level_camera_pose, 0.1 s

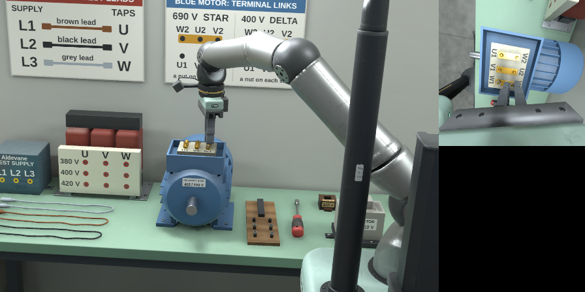R -7 558 1627, 0 100 0, -20 0 98, 10. Camera 800, 1 34 94, 100 -4 0
R498639657500600500480500598010

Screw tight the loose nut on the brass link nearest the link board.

R498639657500600500480500598000
